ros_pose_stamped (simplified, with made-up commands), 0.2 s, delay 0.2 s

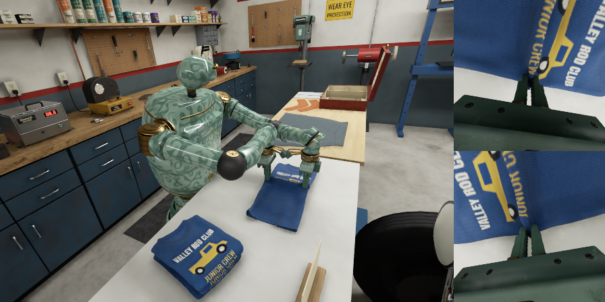R 438 59 50, 5 0 -100, 0 -100 0, 8. L 602 60 50, -5 -1 -100, 0 100 -1, 8. Base. Camera 732 -768 631, -46 77 -45, 88 48 -8
right_pose: {position: {x: 0.4382, y: 0.0588, z: 0.0498}, orientation: {x: -1.000, y: -0.001, z: -0.024, w: 0.001}}
right_gripper: {position: 0.0085}
left_pose: {position: {x: 0.6017, y: 0.0597, z: 0.0497}, orientation: {x: -0.002, y: -1.000, z: 0.006, w: 0.024}}
left_gripper: {position: 0.0084}
base: {forward: 0.0000, left: 0.0000, turn_left: 0.000}

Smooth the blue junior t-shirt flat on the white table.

right_pose: {position: {x: 0.4371, y: 0.0587, z: 0.0743}, orientation: {x: -1.000, y: -0.001, z: -0.024, w: 0.001}}
right_gripper: {position: 0.0083}
left_pose: {position: {x: 0.6018, y: 0.0598, z: 0.0746}, orientation: {x: -0.002, y: -1.000, z: 0.006, w: 0.024}}
left_gripper: {position: 0.0079}
